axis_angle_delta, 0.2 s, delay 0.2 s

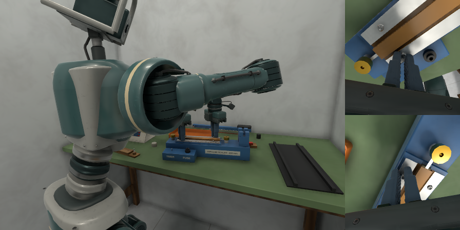R 490 -133 91, 0 0 -100, -44 -90 0, 8. L 374 -22 91, 0 0 -100, -43 -90 0, 8. Base. Camera -244 -515 391, 73 64 -23, 65 -76 -6

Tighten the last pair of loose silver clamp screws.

right position: 0.0 0.2 0.0; rotation: 0.00 0.00 1.00 31.1; gripper: 2.3
left position: -0.1 -0.3 0.0; rotation: 0.00 0.00 1.00 30.8; gripper: 2.3
base: 0.0 0.0 0.0
